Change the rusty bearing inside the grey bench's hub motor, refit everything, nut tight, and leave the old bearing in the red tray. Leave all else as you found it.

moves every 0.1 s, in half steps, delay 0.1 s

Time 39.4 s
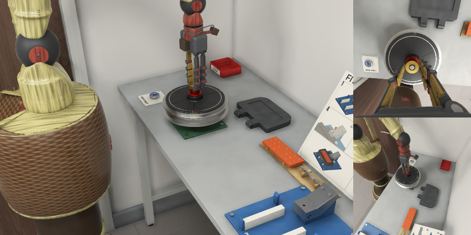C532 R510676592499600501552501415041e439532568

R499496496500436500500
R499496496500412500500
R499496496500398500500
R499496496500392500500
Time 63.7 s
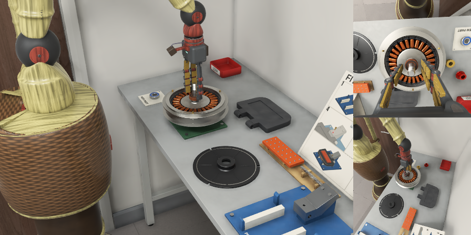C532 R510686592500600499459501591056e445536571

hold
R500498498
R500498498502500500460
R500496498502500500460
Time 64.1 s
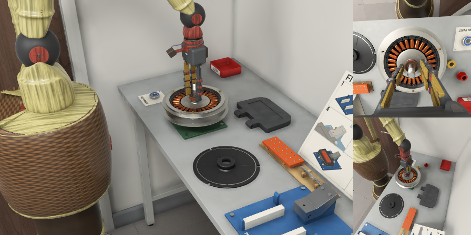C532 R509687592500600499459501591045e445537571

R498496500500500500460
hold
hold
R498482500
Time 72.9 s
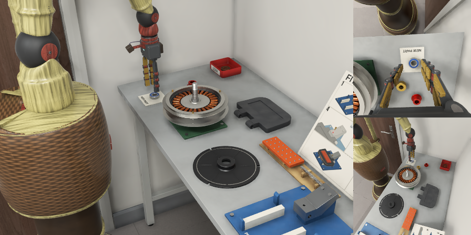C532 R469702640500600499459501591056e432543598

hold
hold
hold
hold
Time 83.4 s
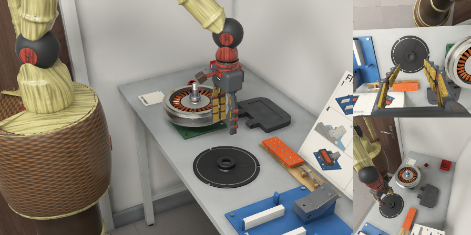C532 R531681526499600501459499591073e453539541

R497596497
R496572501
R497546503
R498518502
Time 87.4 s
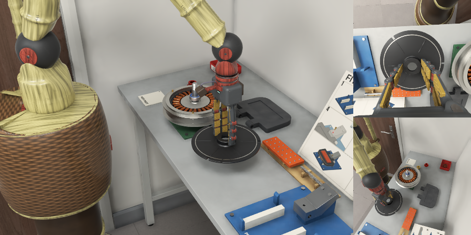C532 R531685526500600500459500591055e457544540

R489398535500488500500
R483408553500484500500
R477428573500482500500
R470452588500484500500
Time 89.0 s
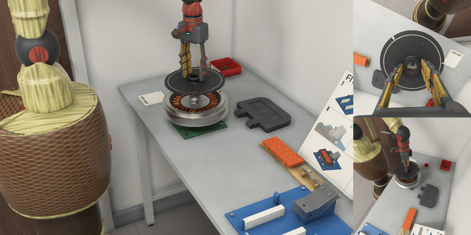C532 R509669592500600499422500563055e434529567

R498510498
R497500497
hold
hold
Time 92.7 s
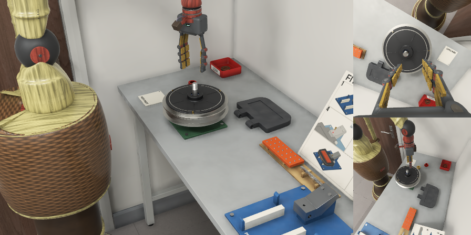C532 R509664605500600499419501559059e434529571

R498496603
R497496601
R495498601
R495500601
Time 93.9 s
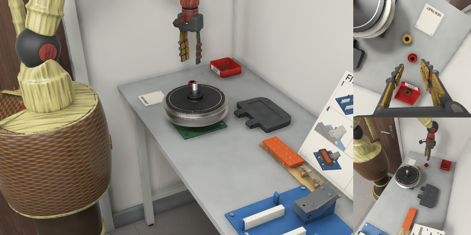C532 R508686660500600499419500559051e447548604

R499568496
R499542494
R499516496
hold
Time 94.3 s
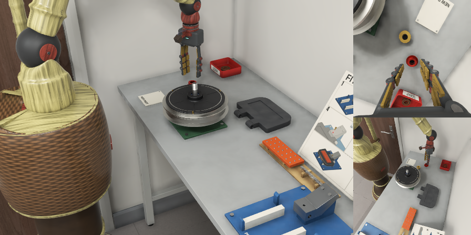C532 R508700660500600499419500559051e452557608

R499496496
hold
hold
hold
R500510498
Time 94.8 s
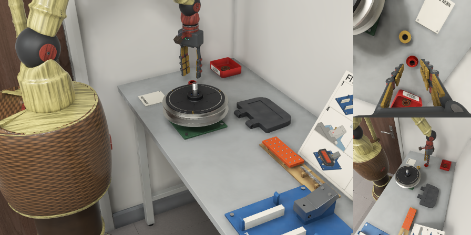C532 R508700660500600500419500559051e452557608

R500524498
R500534498
R500534498
R498528498
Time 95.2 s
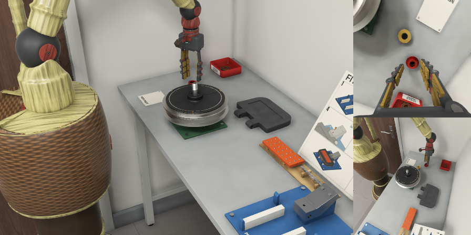C532 R508705660500600500419500559051e454560610

R498516498500500498460
R497506497500500498460
R498500498500500500460
R500498498
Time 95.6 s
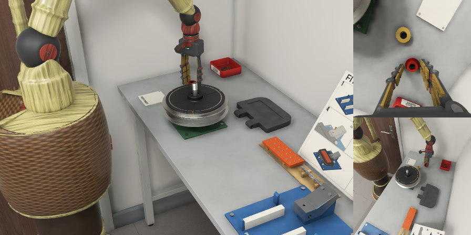C532 R508710660500600499419501559051e455563611

R500496498502500500460
R500496498502500500460
hold
hold
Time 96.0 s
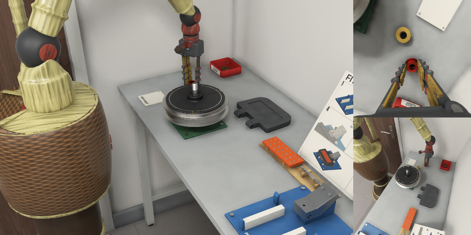C532 R508710660500600500419500559032e455563611

hold
hold
R498480498
R497462497
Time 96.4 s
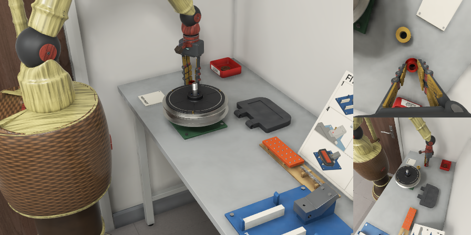C532 R508710660500600500419500559032e455563611

R499432496
R497410497
R500392498
R499388494
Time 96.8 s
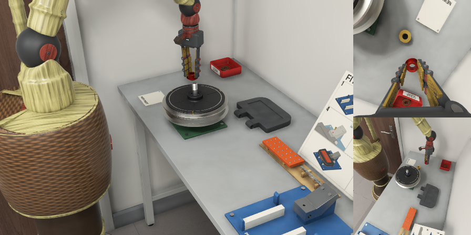C532 R508697660501600501419500559032e451555607

R499388488
R499392478
R499400455
R500414433
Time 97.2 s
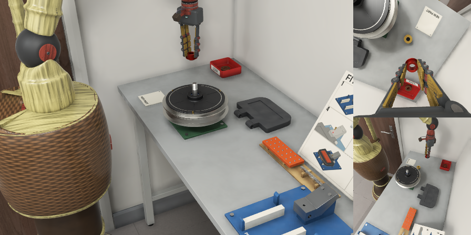C532 R508674658501600500419500559032e444543599

R499440412
R500466398
R499486390
R500494387
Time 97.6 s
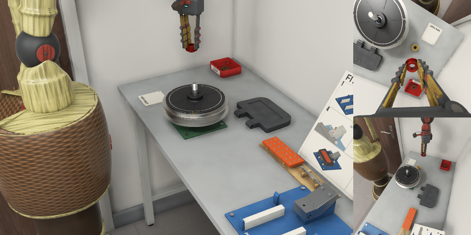C532 R509661640500600501419500559032e438534587

R498498388
R498498388
R498500388
R501502389
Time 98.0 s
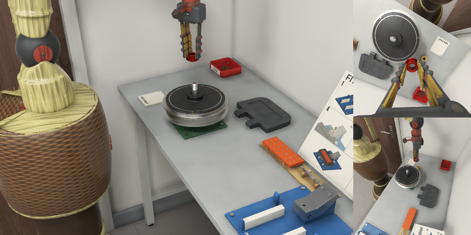C532 R509661616500600501420500559032e434529575

R500512398
R499522412
R498528443
R498526474
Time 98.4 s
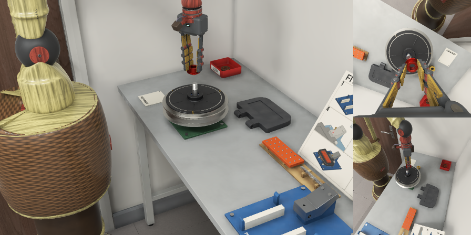C532 R509663595500600501420500559032e432528567

R498516492
hold
hold
hold
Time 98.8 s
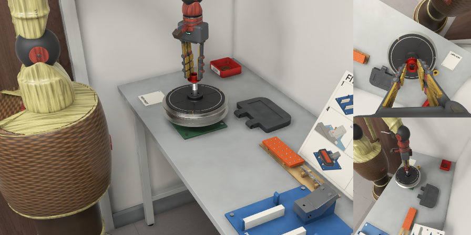C532 R510667592500600500420500559032e434529567

R500506498
R500516500
R500522500
R500526498
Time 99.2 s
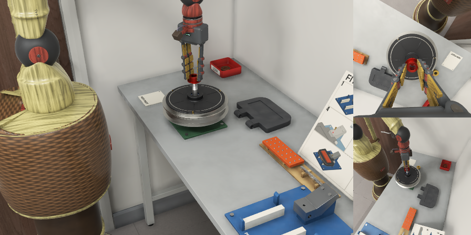C532 R510669592500600500420500559032e435530567

R497536497
R497544497
R500536498
R500522498500502500516
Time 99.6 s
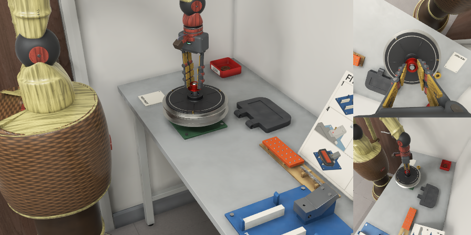C532 R510678592500600500420500559032e440533569

R498510498
hold
hold
hold
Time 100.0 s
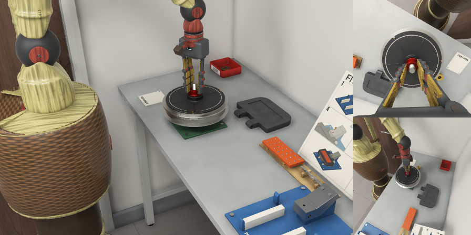C532 R510681592500600500420500560032e442535570

hold
R499498496
hold
hold
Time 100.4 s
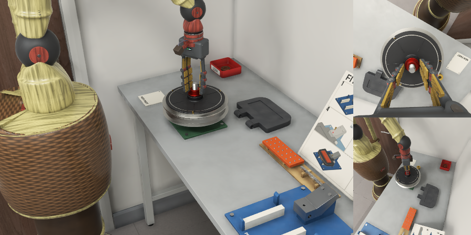C532 R510681592500600500420500560048e442535570

hold
R498482498
R498466498
R498448498
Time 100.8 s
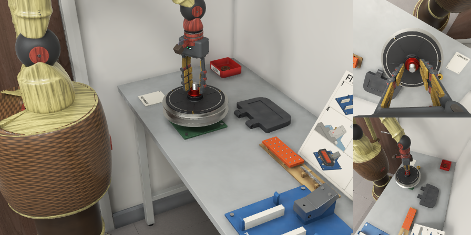C532 R510679592500600500420500560048e441534569

R496436501500500500508
R494434522
R488446548500498500500
R483466573500490500500
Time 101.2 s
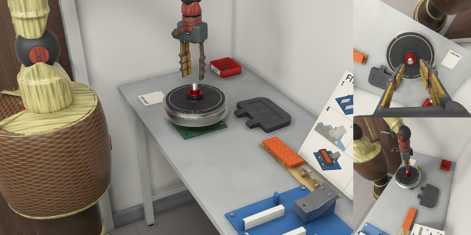C532 R509667596501600500420501560050e434529568

R479484592500480500500
R476494599500470502500
R474500598500464502500
R476512595502462500500
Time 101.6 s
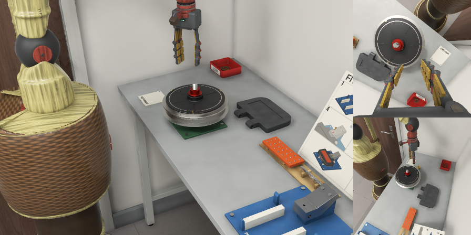C532 R504664616500600499411501545056e432529575

R478528589502460500500
R481552574502460502500
R486576556502460502500
R491592535504462499500
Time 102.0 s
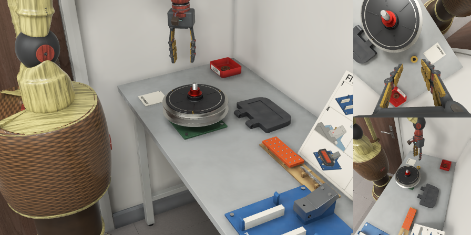C532 R500673634500600498402500518056e435534585

R493598516504462499500
R495596505502460500500
R498590498502462500500
R499566496502468500500
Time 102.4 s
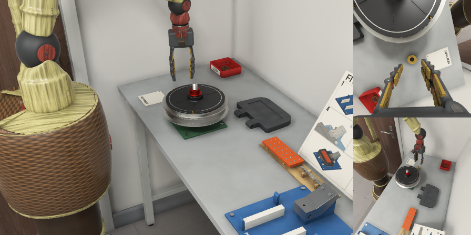C532 R499694639500600499401500488056e444544595

R499540494502474500500
R499514496
R497504495502496500500
hold
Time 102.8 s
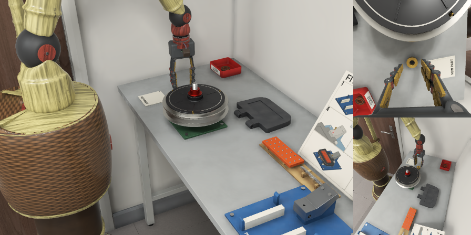C532 R499702639500600500404500474056e448550598

hold
R500510498500484500500
R500526498500470500500
R498534498500478500500
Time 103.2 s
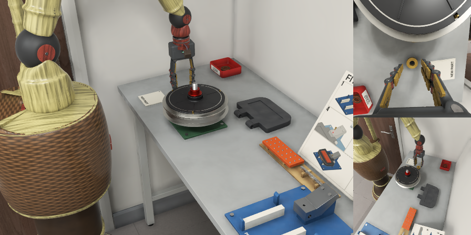C532 R499704638500600500406500466056e449550598

R498534498
R498526498
R500516498502500498460
R499508496500500498460
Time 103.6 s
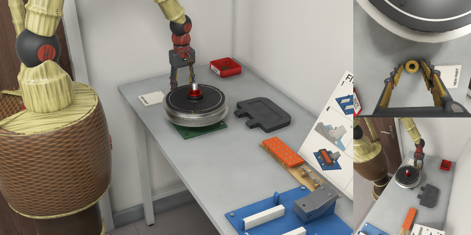C532 R499711639500600500408500460056e452555601

R497504497500500500460
hold
hold
R500496498500500500460
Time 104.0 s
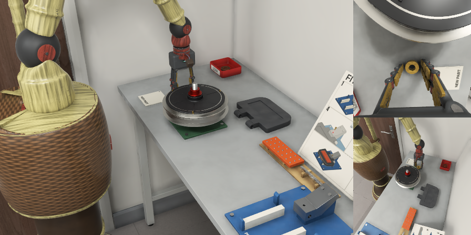C532 R499713639500600500409500460051e452556601

R500496498500500500460e510498508
R498496498500500500460
hold
hold
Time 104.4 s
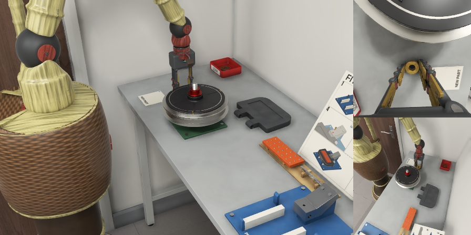C532 R499713639500600500409500460040e453556601

hold
hold
R499482496
R499464496500498500500
